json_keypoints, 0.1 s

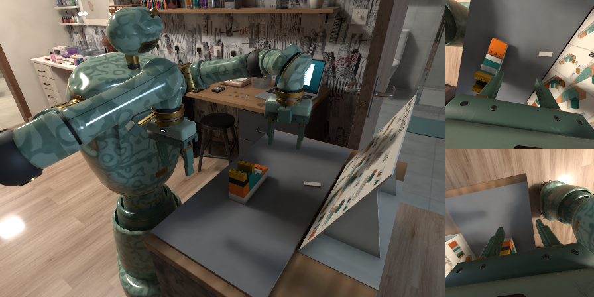R 437 -161 180, 0 0 -100, -100 -5 0, 66. L 603 89 173, -1 0 -100, 97 23 -1, 66. Base. Camera 856 -522 544, -52 68 -51, 81 59 -5
{"right": {"points": [437.0, -160.7, 299.8, 479.8, -159.1, 179.7, 394.1, -163.1, 179.8]}, "left": {"points": [604.0, 88.5, 292.9, 644.5, 98.6, 172.6, 561.2, 79.2, 173.3]}, "base": [0.0, 0.0, 0.000]}

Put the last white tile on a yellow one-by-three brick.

{"right": {"points": [437.1, -160.8, 299.6, 479.9, -159.2, 179.6, 394.2, -163.2, 179.7]}, "left": {"points": [639.1, 120.0, 259.2, 679.7, 133.1, 139.2, 597.9, 108.0, 139.3]}, "base": [0.2, -0.2, 0.000]}
